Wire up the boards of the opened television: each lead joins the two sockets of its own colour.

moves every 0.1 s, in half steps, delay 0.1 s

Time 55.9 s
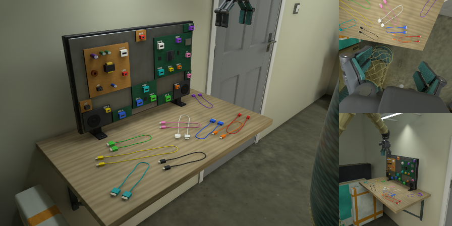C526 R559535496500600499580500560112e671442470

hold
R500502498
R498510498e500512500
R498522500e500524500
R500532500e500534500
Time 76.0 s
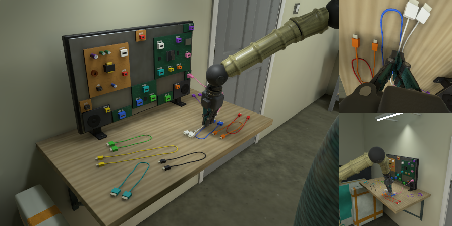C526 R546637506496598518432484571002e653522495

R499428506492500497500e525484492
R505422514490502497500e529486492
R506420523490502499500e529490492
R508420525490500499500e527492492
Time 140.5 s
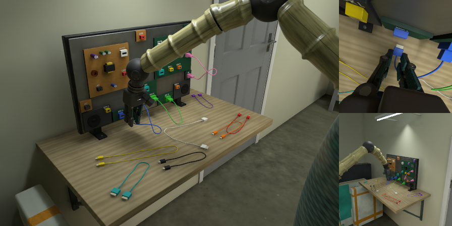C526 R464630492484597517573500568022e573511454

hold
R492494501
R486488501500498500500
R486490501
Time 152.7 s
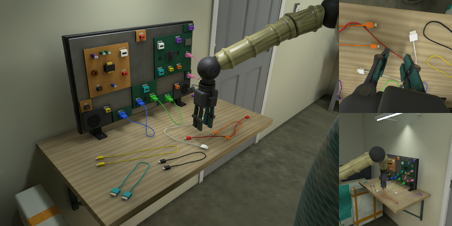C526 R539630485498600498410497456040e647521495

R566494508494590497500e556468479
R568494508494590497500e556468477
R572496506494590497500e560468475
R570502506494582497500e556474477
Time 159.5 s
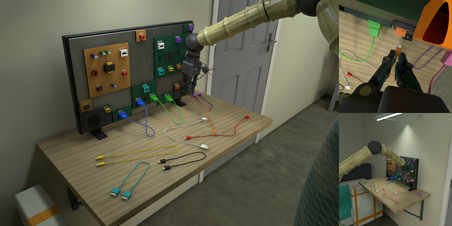C526 R525619549493600507574501568012e620510483

hold
hold
hold
hold
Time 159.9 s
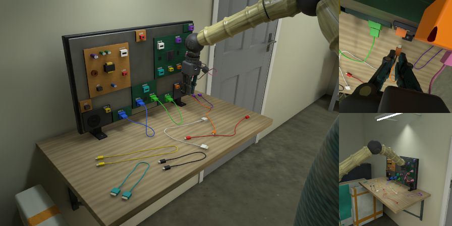C526 R525619548493599507574500568012e621510483

R490490501
R482482502500502498500
R484482503
R488488501
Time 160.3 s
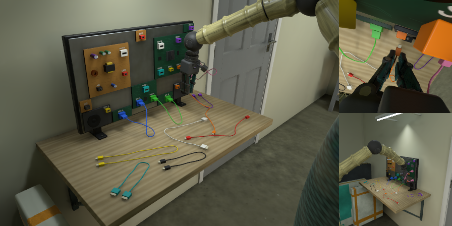C526 R524617549493599507574500567012e619510483

R492494503
R494500505
R494502505
R494500505
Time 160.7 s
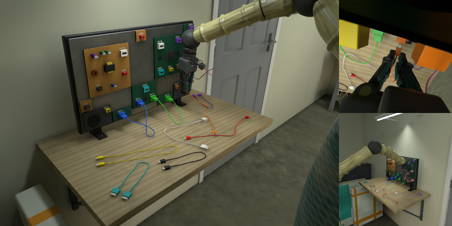C526 R522616550494600507574500567012e617511482

R494498505
R491498507
R489498511
R487498515
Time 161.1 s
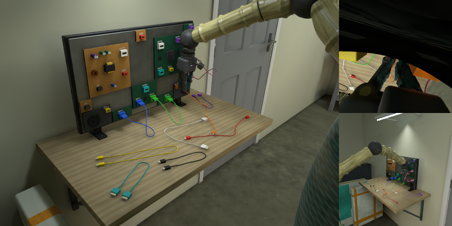C526 R520616551494600507574500567012e615512483

R487500515
R487500513504500502500
R487500515
R489500513
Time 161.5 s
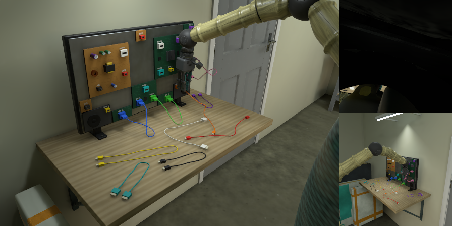C526 R519616552495600506574500567012e613514483

R493500507
R500500502
R502500498
R505500494
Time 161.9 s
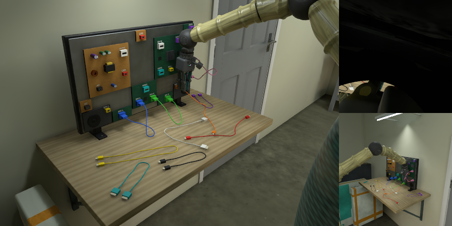C526 R519616552494600507574499567012e614513483

hold
hold
R500498496
R500498498498500500511
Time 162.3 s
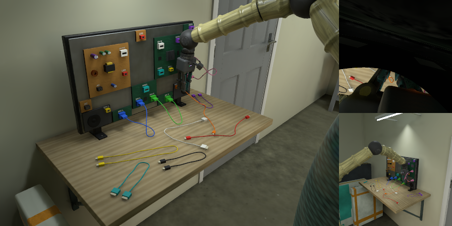C526 R520616552493599508574499567012e615512483

R500498500
hold
hold
hold
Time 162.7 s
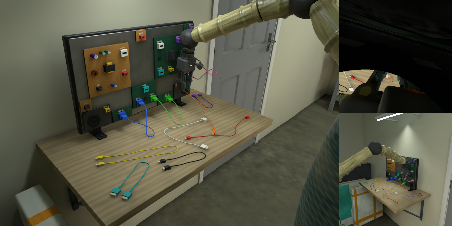C526 R520616552493599508574500567023e615512483

hold
R511478487e518484496
R523458472500496500500e537466489
R538452453500474498500e557458487
R550464438501450494517e573464492
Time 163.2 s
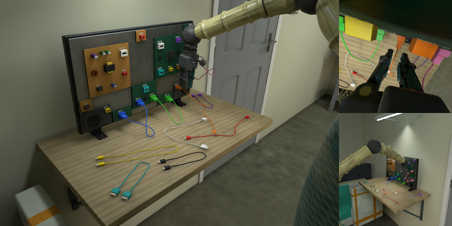C526 R523610548493599508571500570023e619509482

R552492430499432494500
R548516428497418494500
R544530430497412494500
R540534433496412496500e566524528
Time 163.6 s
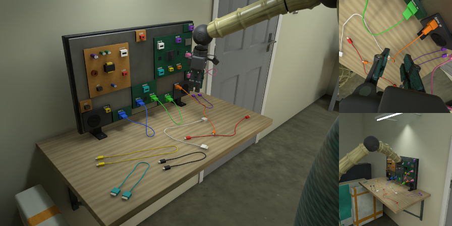C526 R534609533494600503525498597040e635503482

R538534435496412498500e564534532
R537536439496412498500e560536531
R537536439496412500500e556538529
R538538435496414502500e554540527
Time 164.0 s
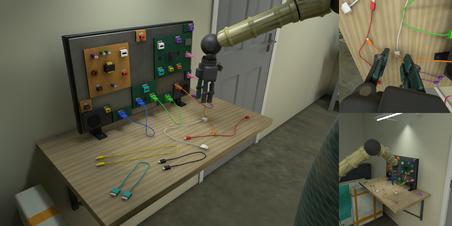C526 R542617519495600498459500591040e649509487

R540542433496414502500e552542527
R540546433496418504500e546544526
R533550445496436504500e534540521
R522550458498456502500e519534518
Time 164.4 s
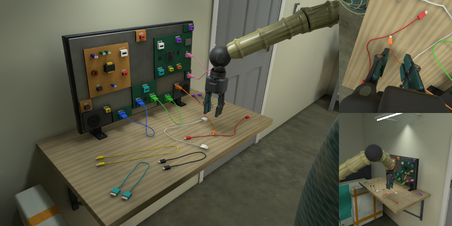C526 R551627504496600492413500549040e661518493

R510546475498476500500
R503538490
R500520498
R500506500
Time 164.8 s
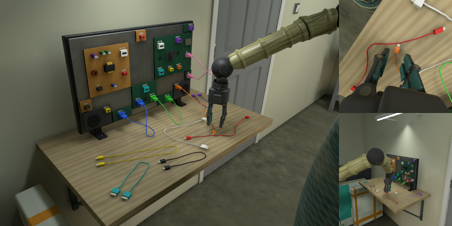C526 R553636500497599490406500535040e662523496

hold
hold
R500512502500500502482
R502522504500498502500
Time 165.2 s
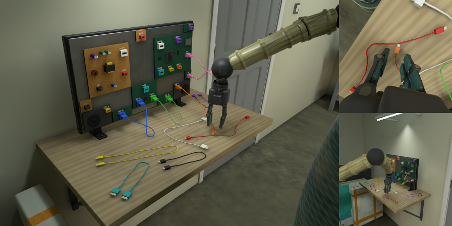C526 R553636500496599490407500536040e662524496

R502526502
R500524500
R498520498
R498514498
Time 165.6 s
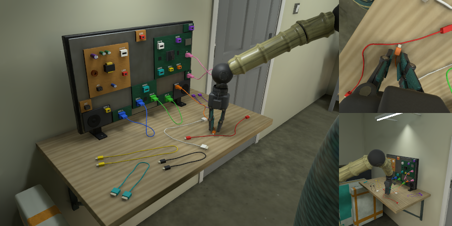C526 R553642500496599490406500535022e661526497

R500508500
hold
hold
R500506498500500500478
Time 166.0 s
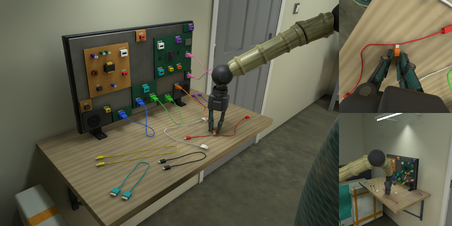C526 R553643500496599490406499535022e660526497

hold
hold
hold
hold
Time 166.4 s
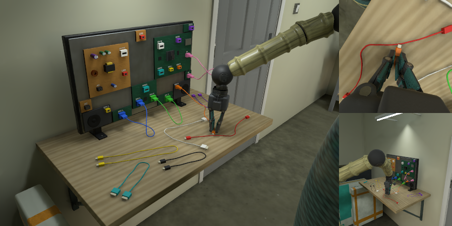C526 R553643500495599491406499534012e660526497

hold
R502478500
R499452506500506498500e515484491
R490428523502532498500
R480420540502560498500
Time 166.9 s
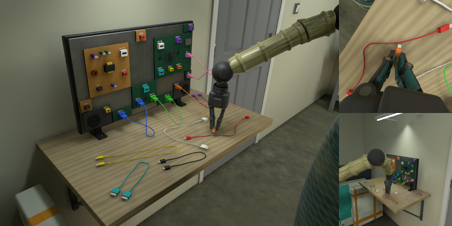C526 R553638501496599491407499536012e662525496

R475426552504576498500
R471434558506582501500e475448468
R473442560506584503500e473454470
R473446560504586504500e467454469
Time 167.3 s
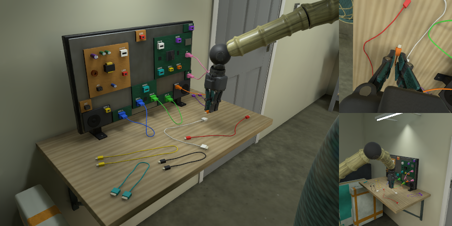C526 R548622512493600497438498579012e659513490

R471448558503586506500e463454467
R471448556503586506500e461456466
R473448558501586508500
R471448562501586510500
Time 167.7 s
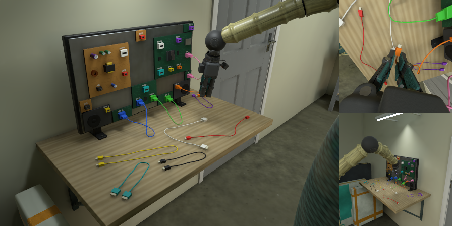C526 R542610525490599505500495600012e651504483

R466448567501584512500
R462448569501578512500e446480475
R461460561501560510500e451494488
R463476553501538508500
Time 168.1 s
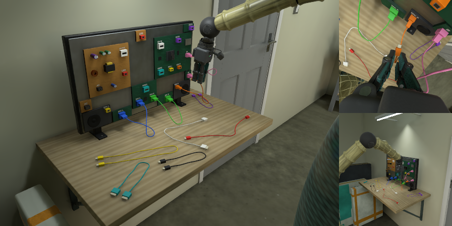C526 R535599540487598512560498580012e640497477

R468488541502518504500
R473496528502506502500
R485500515
hold
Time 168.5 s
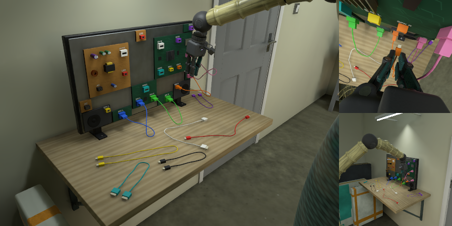C526 R528595549486598515574500568012e631500477

hold
hold
hold
R490490501
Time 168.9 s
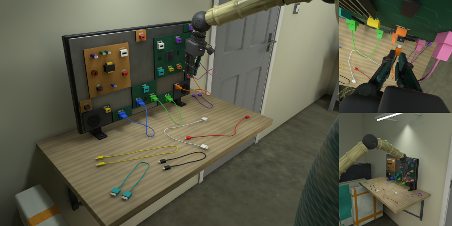C526 R527595550486598515574500568012e631500478

R484480503
R484482503
R488490503
R492496505
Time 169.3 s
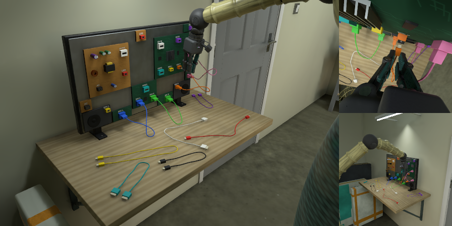C526 R525592551486598515573500568012e628500477

R496500504
R496500504
R494498505
R492498505
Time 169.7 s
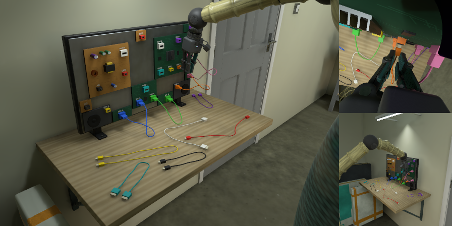C526 R523592552486598515573500568012e627501478

R491498507
R489498511
R484500517
R480500520
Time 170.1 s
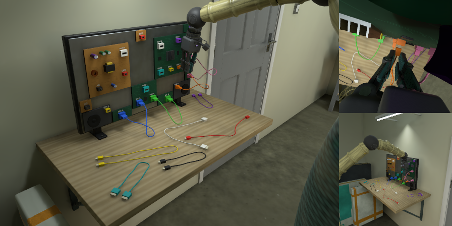C526 R523592552487598514573500568012e625502478

R480502522
hold
R489502513
R493502507
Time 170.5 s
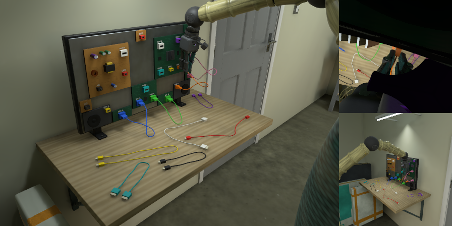C526 R521592554488598513573500568012e623504479

R500502502
R502502498504498502500
R505502494e514496501
Re512500503
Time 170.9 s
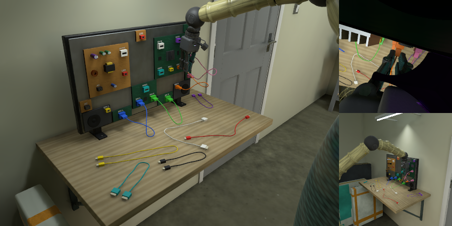C526 R521592554487598515573500568012e624502478

hold
R503500494
hold
hold
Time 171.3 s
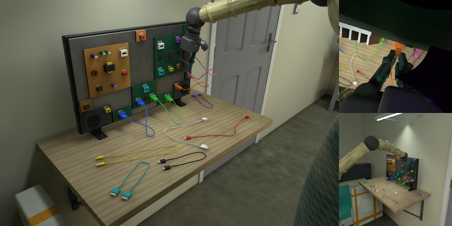C526 R521592554486598516573499568012e625502478

R502500496
R500500498498500500512
hold
hold
hold
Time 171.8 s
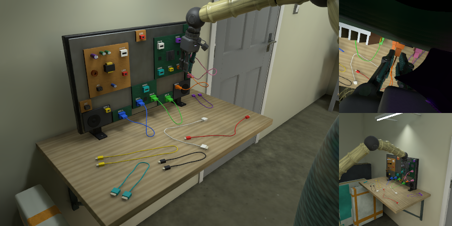C526 R522592554486598515573500568024e625503479

hold
hold
R513478485
R523460468
R519456443500494498500
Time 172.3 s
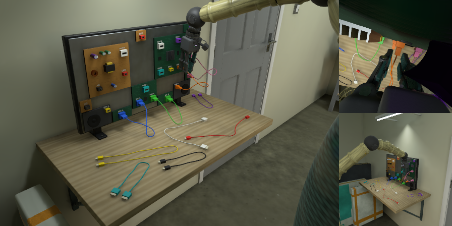C526 R523591553486598515573500568024e627501478

R503474424500486496516
R469502413500480496500e498480478
R442526409498476496500e471496487
R430540410499474494500e453504492
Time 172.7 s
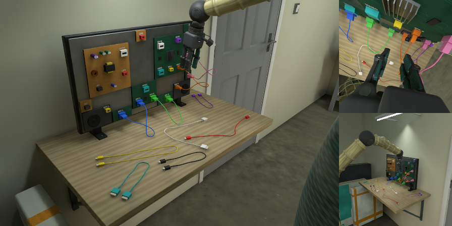C526 R522585537486598514566498575040e631494472

R424540409499472494500e444508493
R424540409498470496500e442514493
R425540411498468496500e442518495
R425542413498468496500e440522497
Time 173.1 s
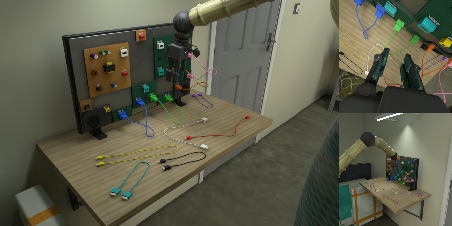C526 R506594517488599511549497587040e619495470

R421540413498468498500
R423542413496466498500
R423542413496466498500
R423542413498466498500e434536492
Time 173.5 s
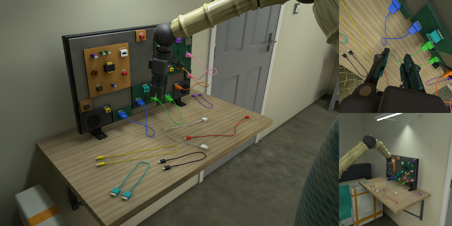C526 R489603498489599506525497597040e604500468

R423542413498466498500e432540492
R423544413498468500500e431542490
R423544415498468500500e429542484
R425546415498470500500e427546480
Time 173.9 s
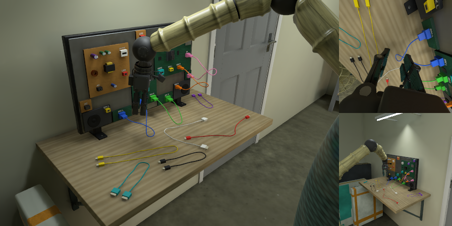C526 R472613479489599502500498600040e589509466

R425546415498472500500e428548478
R427548415498474500500e428550474
R431548422498478500500e432550472
R441548435500482502500e442546475
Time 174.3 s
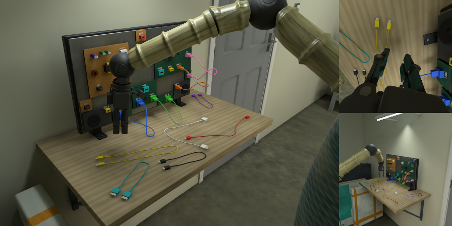C526 R455623460491600498478500598040e572520461

R458544452500488502500e458538480
R476540474
R491536491
R498522498
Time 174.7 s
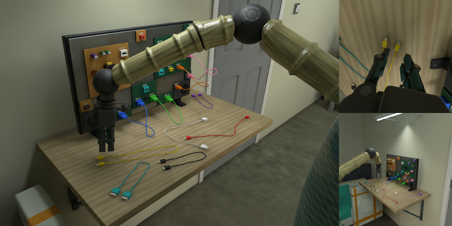C526 R445633450491600497469500595040e561529456

hold
hold
hold
hold
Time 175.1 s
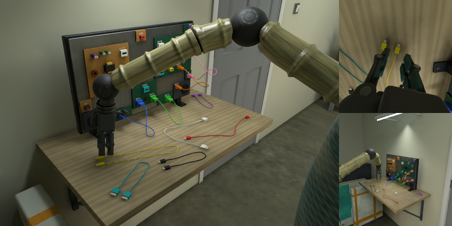C526 R445636449490599497469500595040e561530456

hold
R500500502
hold
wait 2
R504512498500498500482
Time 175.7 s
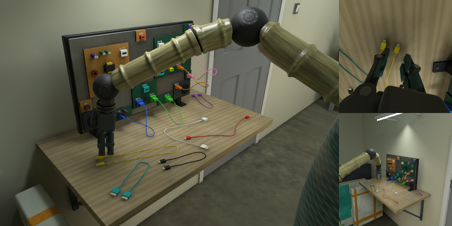C526 R444636450490599497469500595040e561530456

R506524501
R502528500
R500524498
R500520498
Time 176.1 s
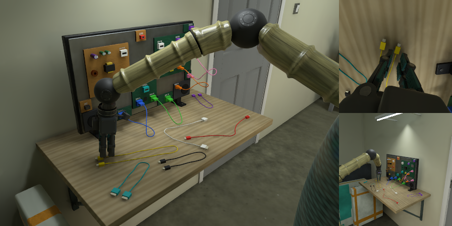C526 R445640450490599496468500595022e560532457

R500516500
hold
hold
R500504500500500500478
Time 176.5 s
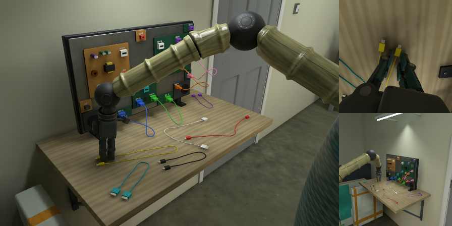C526 R445643449490599496468500595022e559533457

hold
hold
hold
hold
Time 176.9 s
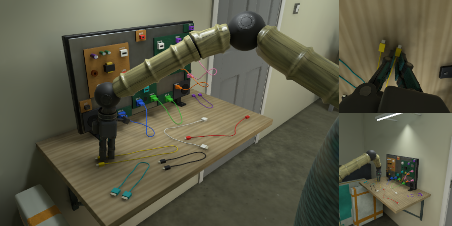C526 R445643449490599496468500595012e559533457

hold
R500476502
R503448506502508500500e516470497
R514432521502536502500
R525432540504566502500
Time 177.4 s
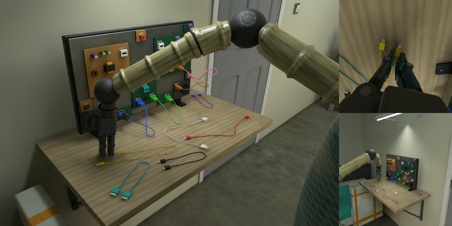C526 R445638450490599497470500596012e561530456

R531444555504582504500
R533460561503586506500e525434468
R532468567503586508500e521444468
R528470571501584510500e513452465
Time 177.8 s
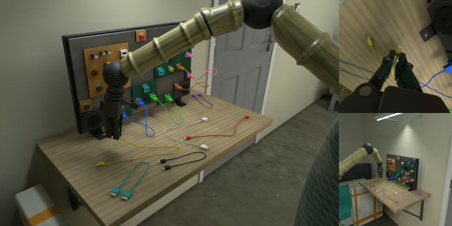C526 R452626461487599506527497596012e567515450

R512474569501568510500e504474474
R496482564501548508500e493496485
R484494549502524504500e486514499
R477498532e485522507
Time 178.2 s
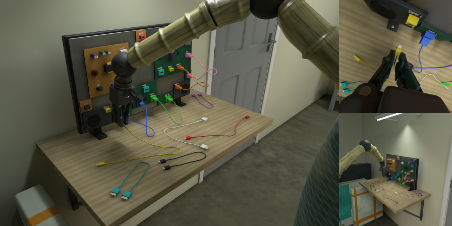C526 R455621476486598514571500570012e568509445

R484498517
R494498505502500500500
R500498500
hold
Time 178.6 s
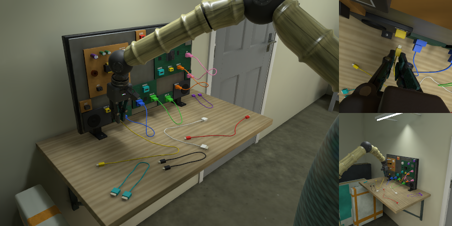C526 R452620481486598515574500568012e566512446

hold
R492490499
R486480499498500500500
R486482501
